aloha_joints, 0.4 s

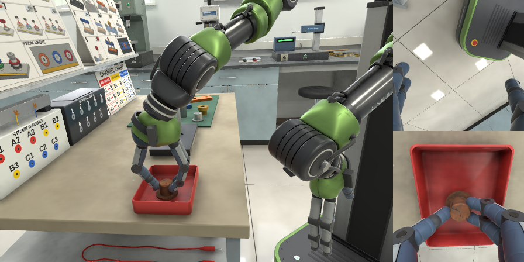R joints -17 40 34 -37 -54 -112, 695 -86 832, -3 2 -100, -82 57 4, 18, tips 0 -18 144, 12 19 147, -12 17 146. L joints -13 27 32 16 -114 25, 418 116 740, -30 7 -95, -94 -19 28, 126, tips 0 75 145, 12 -74 147, -12 -74 147. Torso joints 716. Base. Camera 884 341 1114, -50 -79 -36, -83 55 -5
[-0.226, 0.475, 0.561, 0.280, -1.984, 0.437, 1.00, 0.000, 0.075, 0.145, 0.012, -0.074, 0.147, -0.012, -0.074, 0.147, -0.295, 0.695, 0.587, -0.639, -0.936, -1.947, 0.15, 0.000, -0.018, 0.144, 0.012, 0.019, 0.147, -0.012, 0.017, 0.146, 0.716, 0.000, 0.000, 0.000]

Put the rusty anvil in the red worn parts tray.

[-0.226, 0.475, 0.561, 0.280, -1.984, 0.437, 1.00, 0.000, 0.075, 0.145, 0.012, -0.074, 0.147, -0.012, -0.074, 0.147, -0.292, 0.686, 0.604, -0.635, -0.942, -1.956, 0.03, 0.000, -0.004, 0.139, 0.012, 0.005, 0.141, -0.012, 0.007, 0.143, 0.716, 0.000, 0.000, 0.000]
